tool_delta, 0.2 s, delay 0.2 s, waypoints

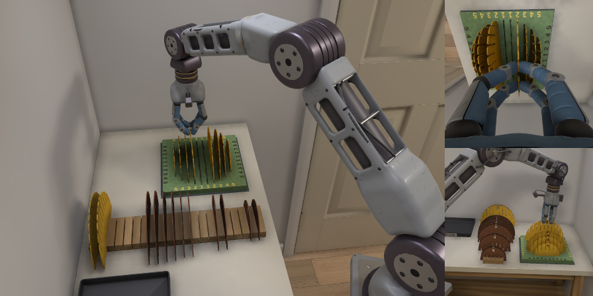R -90 711 952, 1 100 -7, -99 0 -13, 0, tips 18 -6 146, 18 6 146, -18 6 146, -18 -7 146. Base. Camera 854, 0 64 77, 100 0 0

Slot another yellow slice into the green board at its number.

R499500501500500500500t500512494i499486494m500486493r499515492 B500500500
